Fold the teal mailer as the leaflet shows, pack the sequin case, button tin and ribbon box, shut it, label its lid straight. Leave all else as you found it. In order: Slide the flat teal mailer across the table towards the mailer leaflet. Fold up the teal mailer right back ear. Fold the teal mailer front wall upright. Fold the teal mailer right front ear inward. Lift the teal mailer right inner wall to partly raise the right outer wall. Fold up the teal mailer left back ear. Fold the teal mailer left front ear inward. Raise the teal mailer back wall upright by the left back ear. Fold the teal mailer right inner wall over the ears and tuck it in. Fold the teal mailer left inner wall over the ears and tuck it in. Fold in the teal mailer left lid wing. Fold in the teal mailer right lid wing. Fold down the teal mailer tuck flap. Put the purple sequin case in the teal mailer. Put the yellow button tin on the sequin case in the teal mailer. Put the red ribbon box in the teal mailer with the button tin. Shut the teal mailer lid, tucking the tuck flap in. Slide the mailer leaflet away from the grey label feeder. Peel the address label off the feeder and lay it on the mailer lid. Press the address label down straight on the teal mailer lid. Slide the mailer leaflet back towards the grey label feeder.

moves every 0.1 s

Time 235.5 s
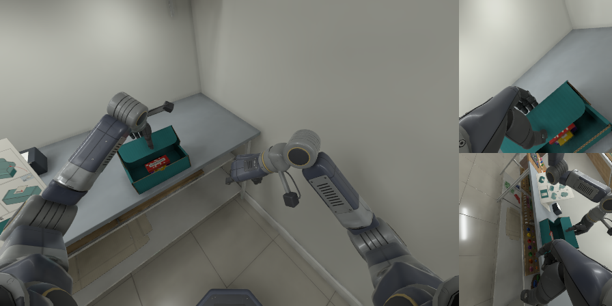C546 R509614330499594534400500498050t515503624i516591626m506544574r490540566l479539559e587611284 L423607370495600508554509416048t515485624i521422625m504422625r488421622l472420609e397593288

L506511492506500504500
hold
Lm500501500
hold
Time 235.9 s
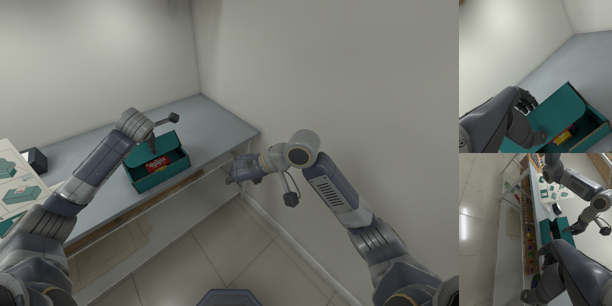C545 R509614330499594534400500498050t515503624i516591626m506544574r490540566l479539559e587611284 L425610368492599514554516417048t515485624i521421625m504422625r488421622l472420609e396596285

L500503499t500499500m500504500r499505500l500504500
L502508496502501502500t500493500i500504500m500501500r499506500l500505500
L505513493505501504500t500491499m500501500
L506515492506500505500l500502500
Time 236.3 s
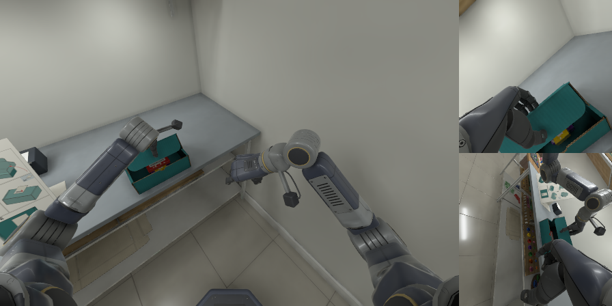C545 R509614330499594534400500498050t515503624i516591626m506544574r490540566l479539559e587611284 L426613367488597519552523418046t515484625i521422625m504423625r487426622l472424609e396599283

L505517493507500505500
L504518494507500504500t500494499
L503518494505500503500m500501500
L503516494501500501500
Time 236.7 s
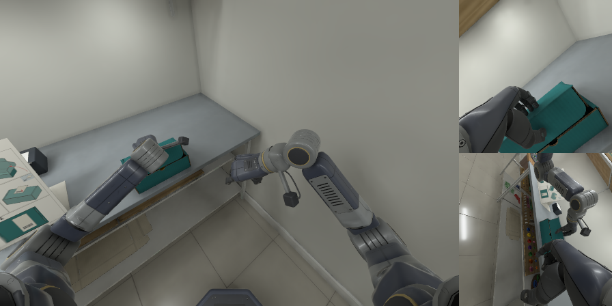C545 R509614330499594534400500498050t515503624i516591626m506544574r490540566l479539559e587611284 L428619364483594528551533420043t515481624i521424625m504423625r487427622l472425609e397606277

L503514495497500499500t500496500m500502500
L501509497496500498500
L500504499t500498500
Lt500497500m500501500
hold
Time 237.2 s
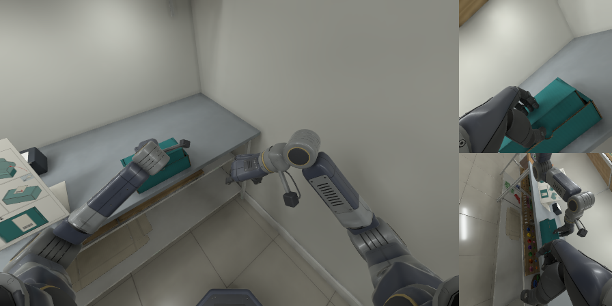C545 R509614330499594534400500498050t515503624i516591626m506544574r490540566l479539559e587611284 L429622363485596525551530419041t515480624i521425625m504423625r487427622l472425609e398607276

L500501499499499500500
L501503497494499497500t500500499i500499500m500500499r500498500l500498500e499495506
L501504495488500493500t500505500i500497500m500499500r500495500l500495500
L501504497486500491500t500508500i500496500m500498500r500493500l500494500
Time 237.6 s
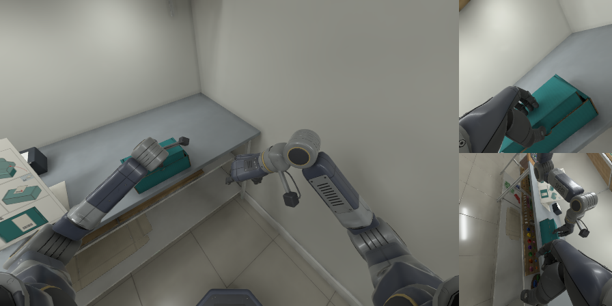C546 R509614330499594534400500498050t515503624i516591626m506544574r490540566l479539559e587611284 L430623362489598517553520418043t515480624i521422626m504421625r487425622l472423609e398606278

L500504499486500491500l500494500
L500505500487501492500m500499500
L500506500489501493500
L500506500490500494500
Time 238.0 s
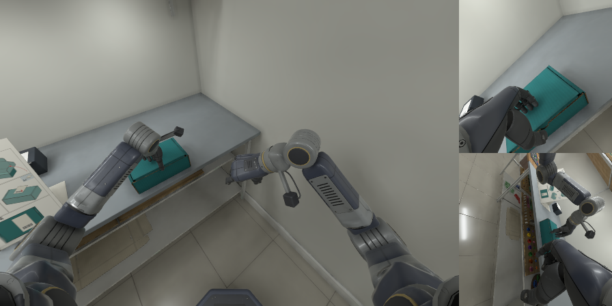C546 R509614330499594534400500498050t515503624i516591626m506544574r490540566l479539559e587611284 L430625361501600499554499416051t515486624i521420626m504419625r487420622l472417609e399603282

L500506500492500495500
L500504500496500497500
L500499499
L500488498499500500500
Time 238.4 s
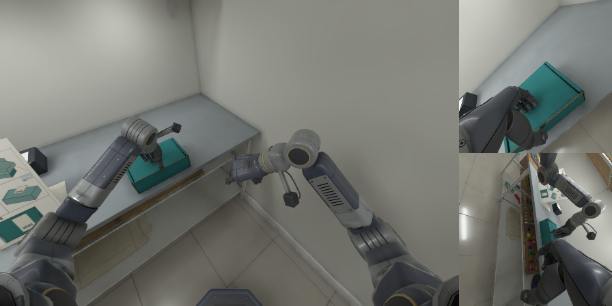C545 R509614330499594534400500498050t515503624i516591626m506544574r490540566l479539559e587611284 L430627361507599490553488416052t515486624i521419625m504419625r487420622l472417609e400603283

L497475497i500502500e495486507
L480477491501506500500i500501500e484490490
L460486482503512500500e476501469
L451492478503514500500i500499500e476507459
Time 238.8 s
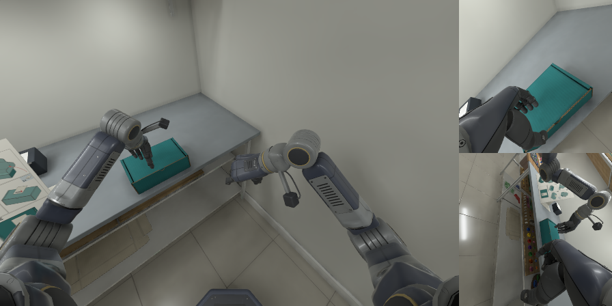C546 R509614330499594534400499498050t515503624i516591626m506544574r490540566l479539559e586611284 L424619358506599490548489413051t515486624i521420626m504419625r487420622l472417609e393600278

L450493478503514500500e480505459
L452493478502514500500
L456493480502513500500
L473495487502508500500
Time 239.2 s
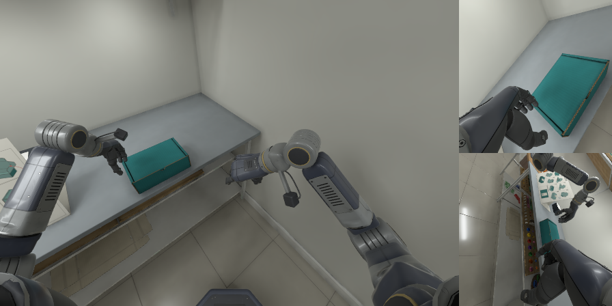C545 R509614330499594534400500498050t515503624i516591626m506544574r490540566l479539559e587611284 L403616350504600493528492404052t515486624i521420625m504419625r487420622l472417609e387602261

L491498495501503500500
hold
hold
hold
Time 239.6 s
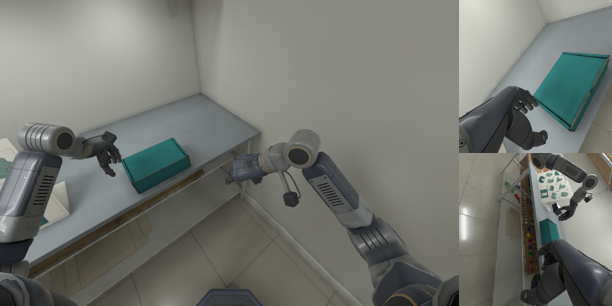C546 R509614330499594534400500498050t515503624i516591626m506544574r490540566l479539559e587611284 L398616348504600494523493403052t515486624i521419625m504419625r487420622l472417609e386602259

hold
L503485488
L504471478
L504466474e490486495
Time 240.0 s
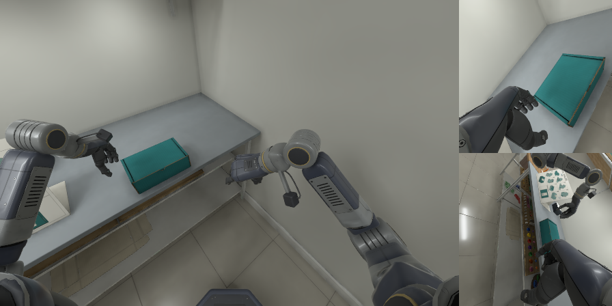C546 R509614330499594534400500498050t515503624i516591626m506544574r490540566l479539559e587611284 L398610343504600495524494403052t515486624i521419625m504419625r487420622l472417609e385601258

L505466474
L505466474
L505469476e489480496
L503481485499500500500e491484496
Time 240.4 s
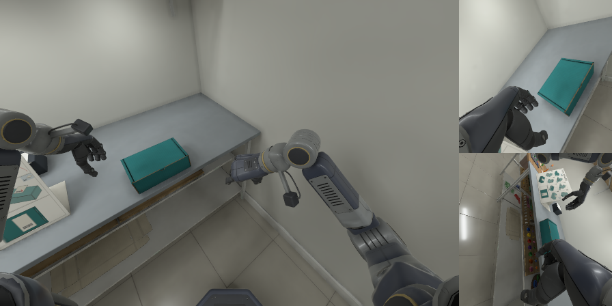C546 R509614330499594534400500498050t515503624i516591626m506544574r490540566l479539559e587611284 L400595332504600495524494403052t515486624i521419625m504419625r487420622l472417609e380594256

L501493494e497493500
Le500498502
hold
hold
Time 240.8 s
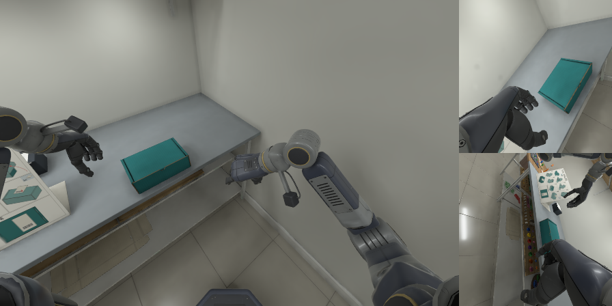C546 R509614330499594534400500498050t515503624i516591626m506544574r490540566l479539559e587611284 L400594331504600494524493403052t515486624i521419625m504419625r487420622l472417609e379592256

B501505506
B502514516
B503524527
B505533537
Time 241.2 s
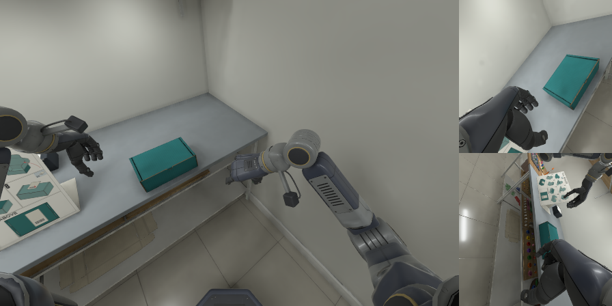C545 R508614330498594534400499498050t515503624i516591626m506544574r490540566l479539559e585611284 L400593331503600494524493403052t515486624i521419625m504419625r487420622l472417609e377592256

B506542546
B506549554
B506554560
B506558566
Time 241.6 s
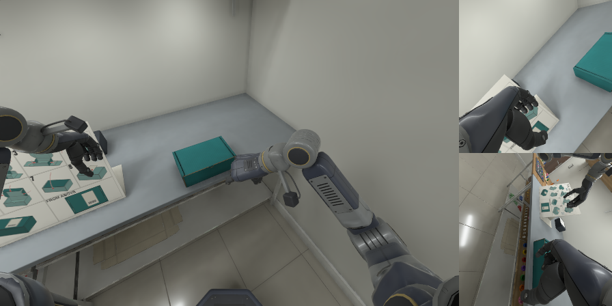C546 R509614330499594534400499498050t515503624i516591626m506544574r490540566l479539559e587611284 L400594331504600494524493403052t515486624i521419625m504419625r487420622l472417609e379592255

B506562570
B506564571
B506563571
B506561570
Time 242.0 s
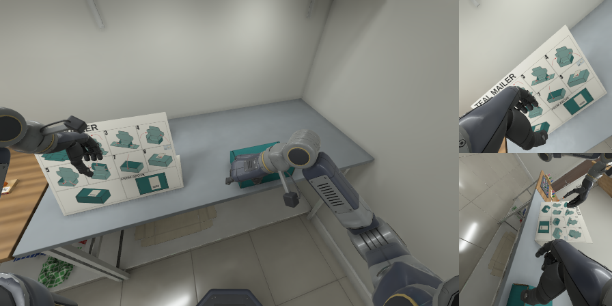C546 R509614330499594534400500498050t515503624i516591626m506544574r490540566l479539559e587611283 L400594331504600494524493403052t515486624i521419625m504419625r487420622l472417609e380592255

B506558566
B506554560
B505548554
B505541546
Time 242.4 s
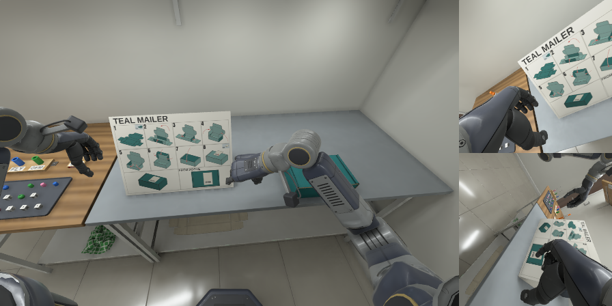C546 R509614330499594534400500498050t515503624i516591626m506544574r490540566l479539559e588611284 L401594331505600494524493403052t515486624i521419625m504419625r487420622l472417609e380592255

B504532536
B503523526
B502513516
hold
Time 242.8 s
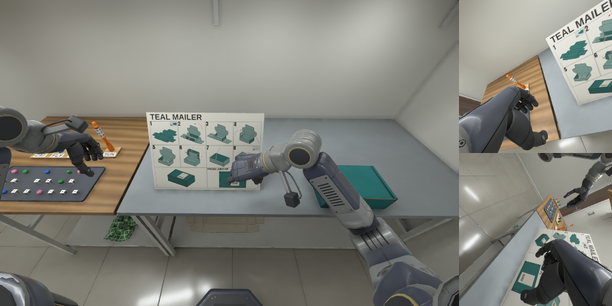C546 R510614330499594534400500498050t515503624i516591626m506544574r490540566l479539559e588611284 L401594331505600494524493403052t515486624i521419625m504419625r487420622l472417609e380592255

hold
hold
hold
hold
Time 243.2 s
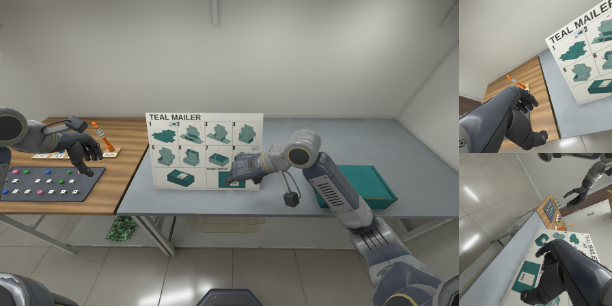C545 R509614330499594534400499498050t515503624i516591626m506544574r490540566l479539559e586611284 L400594331504600494523493403052t515486624i521419625m504419625r487420622l472417609e379592256

hold
hold
hold
R508498497495505503500t500501500
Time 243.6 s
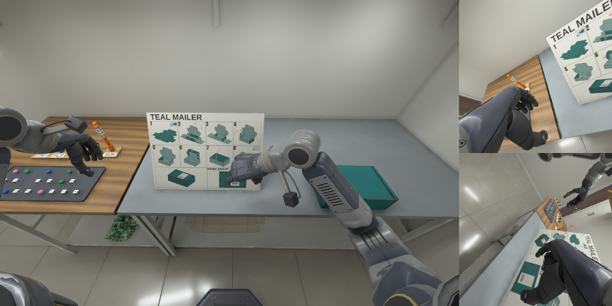C545 R509614330499594534400500498050t515503624i516591626m506544574r490540566l479539559e587611284 L400594331504600494524493403052t515486624i521419625m504419625r487420622l472417609e379592256

R515497495490511506500t500510500i500491500
R517497495489513507500t500512500i500489500
R516497496488512506500t500511500i500489500
R516497497488512506500t500502500i500498500
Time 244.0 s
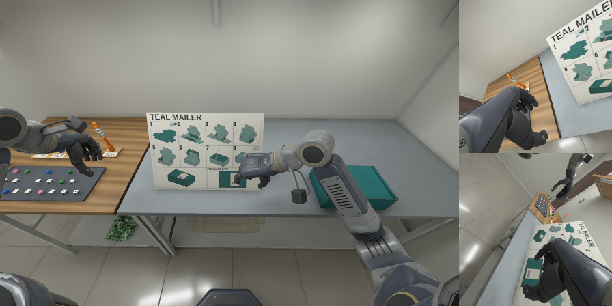C545 R515613328495598519402492516034t515513624i516581626m506544574r490540566l479539559e588614280 L400594331504600494524493403052t515486624i521419625m504419625r487420622l472417609e379592256

R516497498488512506500t500507499i500493499m500500498r500500498l500500499
R516497497488512506500t500498500i500499500m500500501r500500501l500499500
R516497497488513506500t500504499i500493499m500500499r499500500
R516497497489513506500t500499500i500501500m500500501r500500501l500500501
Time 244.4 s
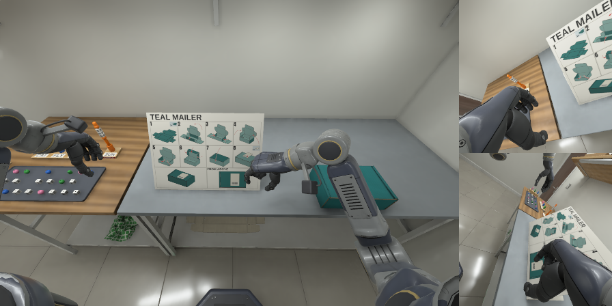C545 R521612326487599502408487536029t515516624i516577625m506543574r490540566l479539559e589616275 L400594331504600494524493403052t515486624i521419625m504419625r487420622l472417609e379592256

R516497497489512506500
R516498497488512506500
R516498497488512506500
R516498496488512506500
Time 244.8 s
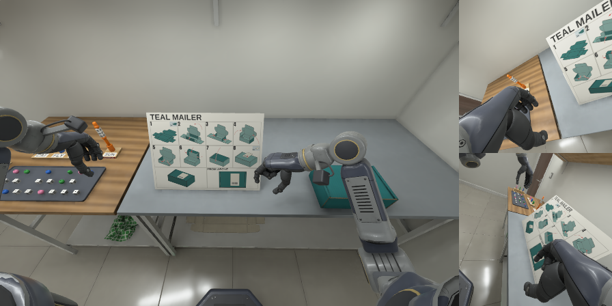C545 R528611325477597488418487555029t515516624i516577625m506544574r490540566l479539560e590618271 L400594331504600494524493403052t515486624i521419625m504419625r487420622l472417609e379592256

R516497497488512507500
R516498497488512507500
R516498497489513506500e504502490
R516498496489512506500
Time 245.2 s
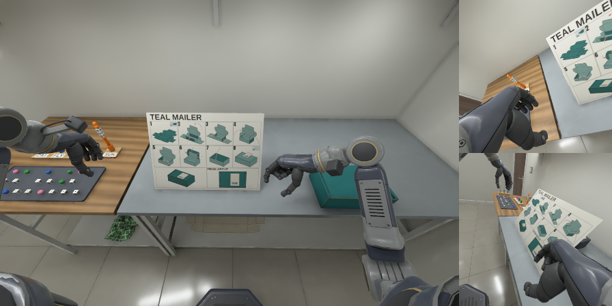C545 R534610323464590477431491572029t515516624i516577625m506544574r490540566l479539560e590620266 L400594331504600494524493403052t515486624i521419625m504419625r487420622l472417609e379592256

R517498496488512506500
R517498496488512506500
R516498496488512506500
R516499496488512506500
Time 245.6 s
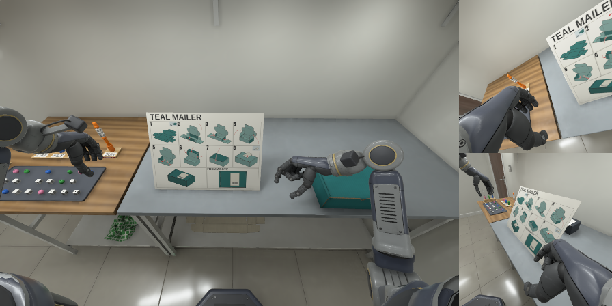C545 R541609322450581469446500584029t515516624i516577625m506544574r490540566l479539560e590622262 L400594331504600494524493403052t515486624i521419625m504419625r487420622l472417609e379592256

R516498496489512506500
R515498497489512506500
R514499500488512506500e505499492
R511501507488512506500e510495494
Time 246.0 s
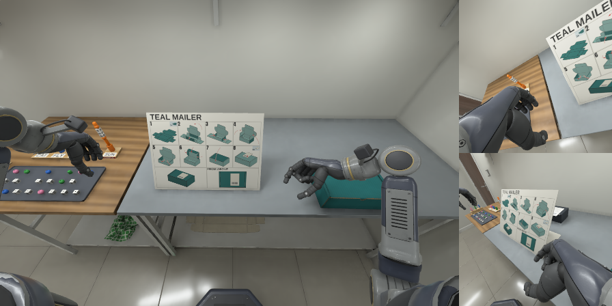C545 R546608321439571466461509591029t515516624i516577625m506544574r490540566l479539560e591623258 L400594331504600494524493403052t515486624i521419625m504419625r487420622l472417609e379592256

R507501514488512506500e508495499
R503502522488513506500e504495507
R498503529489513506500e502495513
R494505537489512506500
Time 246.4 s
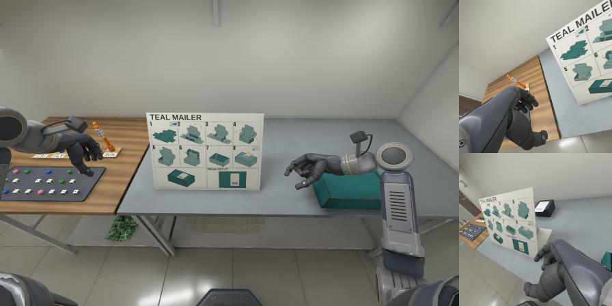C545 R548608329426559467477524594030t515516624i516577625m506544574r490540566l479539560e593621261 L400594331504600494524493403052t515486624i521419625m504419625r487420622l472417609e379592256

R492505543489512506500
R490505546489513506500
R489506547489513506500
R488506548489513507500
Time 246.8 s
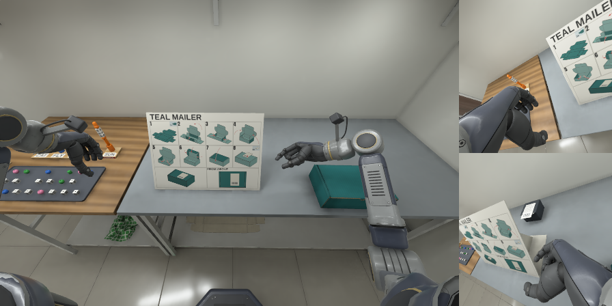C546 R544610348415546472491539592030t515516624i516577625m506544574r490540566l479539560e592616272 L400594331504600494524493403052t515486624i521419625m504419625r487420622l472417609e379592256

R489505544489512506500
R494503527493508503500
hold
R500499499
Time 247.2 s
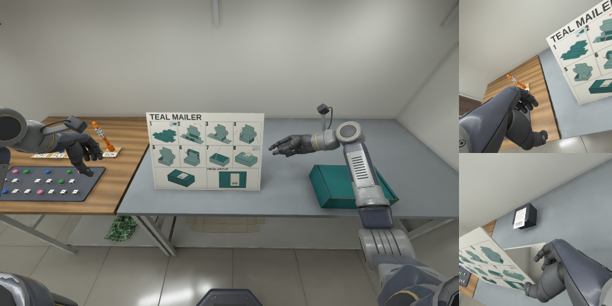C546 R540612364409536479500551586030t515516624i516577625m506544574r490540566l479539560e591612279 L400594331504600494524493403052t515486624i521419625m504419625r487420622l472417609e379592255

hold
hold
hold
R487503498t500505500i500496500
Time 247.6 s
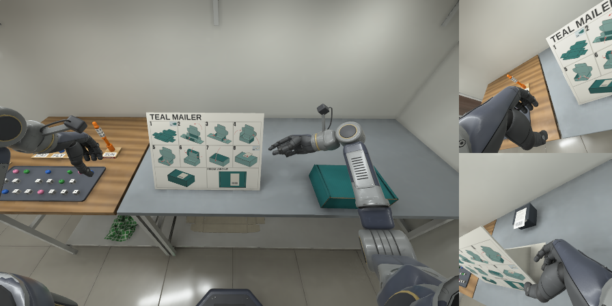C546 R540612364409537479501550586030t515516624i516577625m506544574r490540566l479539560e590612279 L400594331504600494524493403052t515486624i521419625m504419625r487420622l472417609e379592256

R475507498
R475507498i500496500
R481505498t500504500i500496500
R485504499i499496500
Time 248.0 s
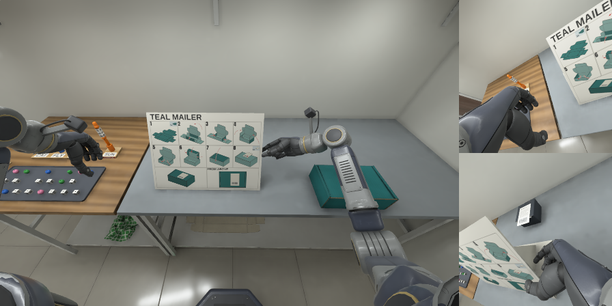C546 R531614363409537479500550587023t515521624i516573625m506544574r490540566l479539560e587615279 L400594331504600494524493403052t515486624i521419625m504419625r487420622l472417609e379592256

R487503499t499503500i499496500
R492502499t500503500i500496500
Rt500503500i500495500
Rt500504500i500495500
